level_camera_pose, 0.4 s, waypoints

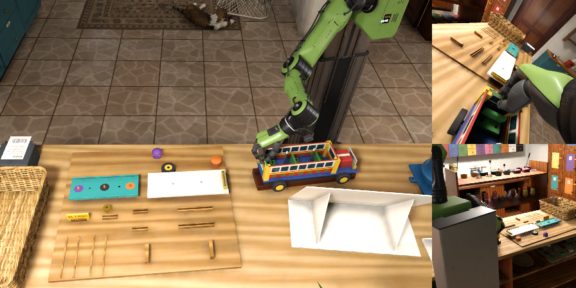R 211 1042 953, -6 100 -3, -99 -7 -12, 6, tips 15 33 124, 24 53 126, 6 56 126, -10 43 56. Base. Camera 1172, 3 72 70, 100 -4 0
R553761488494600497401493488006t500500500i500500500m500500500r500500500 B500500500

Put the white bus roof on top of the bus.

R553760488493600497401493488016t500499500i501510499m500507500r500497509 B499500500
